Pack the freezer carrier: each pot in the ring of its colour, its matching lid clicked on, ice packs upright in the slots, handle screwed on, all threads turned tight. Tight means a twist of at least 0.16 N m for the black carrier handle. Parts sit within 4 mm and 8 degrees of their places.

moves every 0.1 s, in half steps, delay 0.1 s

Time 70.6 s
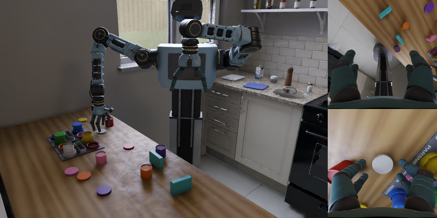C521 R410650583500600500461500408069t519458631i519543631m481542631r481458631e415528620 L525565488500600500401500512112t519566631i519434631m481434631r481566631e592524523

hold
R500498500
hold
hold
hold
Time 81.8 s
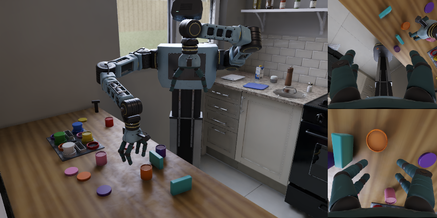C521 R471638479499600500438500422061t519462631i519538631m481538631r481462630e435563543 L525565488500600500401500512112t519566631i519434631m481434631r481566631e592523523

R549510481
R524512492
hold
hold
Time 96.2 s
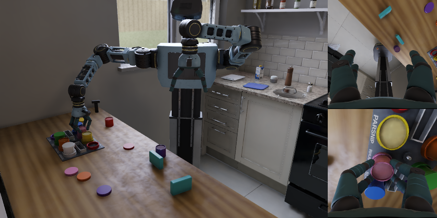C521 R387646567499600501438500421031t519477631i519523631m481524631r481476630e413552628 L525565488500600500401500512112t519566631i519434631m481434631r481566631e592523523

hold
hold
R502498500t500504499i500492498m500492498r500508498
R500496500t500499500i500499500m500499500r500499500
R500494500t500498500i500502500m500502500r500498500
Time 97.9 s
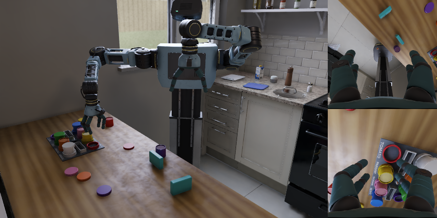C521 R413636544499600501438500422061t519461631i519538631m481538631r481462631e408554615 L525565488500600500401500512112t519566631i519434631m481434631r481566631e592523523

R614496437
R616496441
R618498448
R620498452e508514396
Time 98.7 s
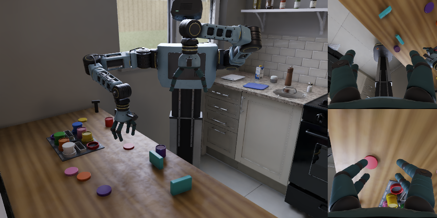C521 R455635524499600501438500422061t519461631i519538631m481538631r481462631e409560580 L525565488500600500401500512112t519566631i519434631m481434631r481566631e592523523

R626502472
R629506479498500498500
R626508482
R615512488e567518419
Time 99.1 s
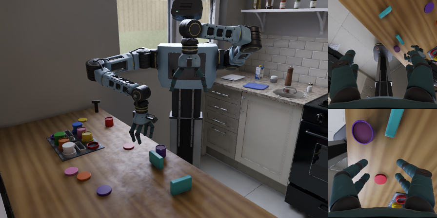C521 R478636518499600501438500422061t519461631i519538631m481538631r481462631e418563561 L525565488500600500401500512112t519566631i519434631m481434631r481566631e592523523

R597516493
R564520496
R535522501
hold
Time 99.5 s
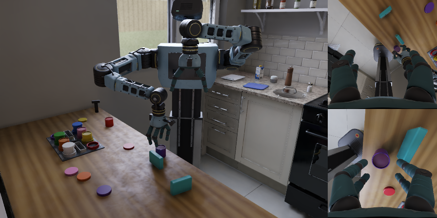C521 R496639516499600501438500422061t519461631i519538631m481538631r481462631e429566549 L525565488500600500401500512112t519566631i519434631m481434631r481566631e592523523

R504506503
hold
hold
hold
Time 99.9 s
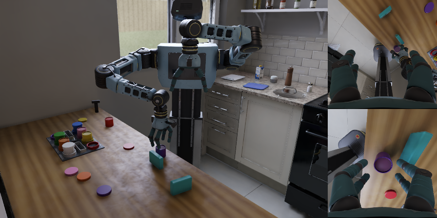C521 R497641516500600500438500422061t519461631i519538631m481538631r481462631e430567548 L525565488500600500401500512112t519566631i519434631m481434631r481566631e592523523

hold
R500500502
hold
hold
R500500502
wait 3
R500520502t500505500i500495500m500495500r500505500
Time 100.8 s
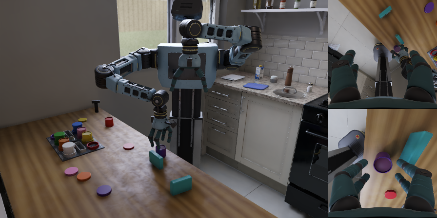C521 R497641516500600500438500422061t519461631i519538631m481538631r481462631e430568548 L525565488500600500401500512112t519566631i519434631m481434631r481566631e592523523

R500538502
R500542500t500505500i500495500m500495500r500505500
R500532502t500505500i500495500m500495500r500505500
R502518502t500505500i500495500m500495500r500505500
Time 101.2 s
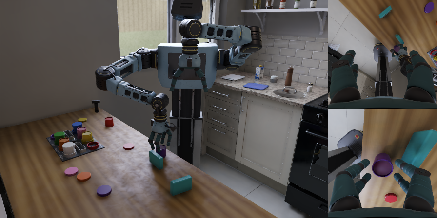C521 R497646516500600500438500422052t519466631i519534631m481534631r481466631e431570548 L525565488500600500401500512112t519566631i519434631m481434631r481566631e592523523

Rt500505500i500495500m500495500r500505500
R502500502t500505500i500495500m500495500r500505500
Rt500505500i500495500m500495500r500505500
Rt500504500i500495500m500495500r500505500
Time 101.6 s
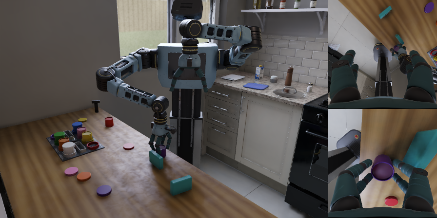C521 R497649516500600500438500422041t519472631i519529631m481529631r481471631e431571548 L525565488500600500401500512112t519566631i519434631m481434631r481566631e592523523

Rt500504500i500495500m500495500r500505500
Rt500499500i500501500m500494500r500505500
R500496502t500501500i500498500m500498500r500501500
R498484502500502500500t500505499i500492498m500492498r500507498
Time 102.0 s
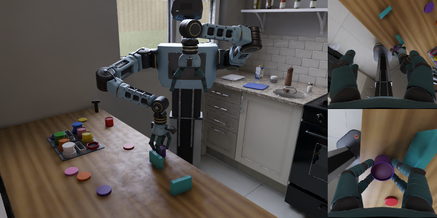C521 R497649516500600500438500422036t519474631i519526631m481525632r481475631e431571548 L525565488500600500401500512112t519566631i519434631m481434631r481566631e592523523

R489468504t500509498i500487497m500488496r500512497
R468450508500504500500
R444438513500506500500r500511497e451464539
R417438518500506500500t499508498i500487496m500487496r500512496e440456557
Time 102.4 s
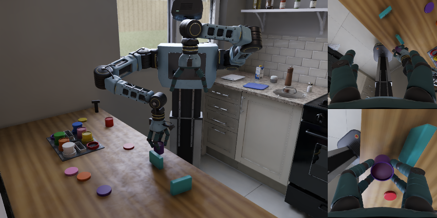C521 R493643517500600500437500423032t519476631i519524631m481524631r481476631e428569550 L525565488500600500401500512112t519566631i519434631m481434631r481566631e592523523

R398444521500506500500t499509498i500486496m500486496r500514496
R387456525500506500500t499510497i500484495m500484495r500516495
R382462528500506502500t500510497
R380470529502506502500r500515495
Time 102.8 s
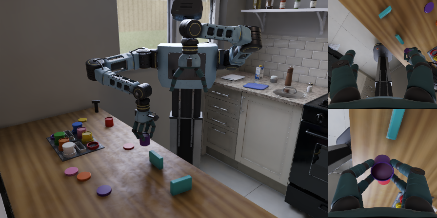C521 R475633520501600500434500425032t519476631i519524631m481524631r481476631e416562563 L525565488500600500401500512112t519566631i519434631m481434631r481566631e592523523

R380474531502506502500
R380478531502506502500
R379480533500506502500
R379482535500506502500
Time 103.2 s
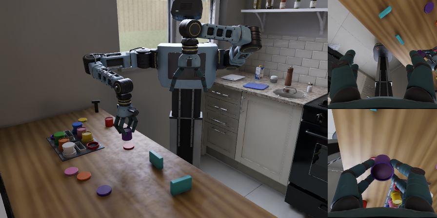C521 R453629525500600500431500428032t519476631i519524631m481524631r481477631e408558583 L525565488500600500401500512112t519566631i519434631m481434631r481566631e592523523

R380484538500506502500
R380486538502506500500
R380488539502506500500
R382488542502506502500
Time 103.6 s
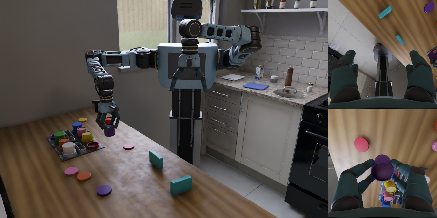C521 R431626531501600500428500430032t519476631i519524631m481524631r481477631e406556601 L525565488500600500401500512112t519566631i519434631m481434631r481566631e592523523

R382490542500506502500
R383492544500506502500e508498553
R383492546500506502500e510502543
R384494549502506502500e507502536
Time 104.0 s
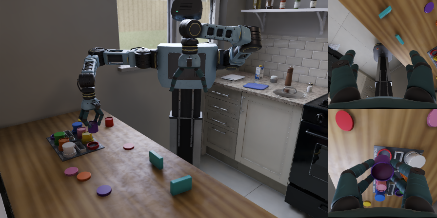C521 R409625538501600500426500433032t519476630i519524631m481524631r481477631e407554613 L525565488500600500401500512112t519566631i519434631m481434631r481566631e592523523

R384494549502506502500e505500525
R386496551502506502500e503498517
R388498551500506502500e502500511
R388500553500506502500e499500504
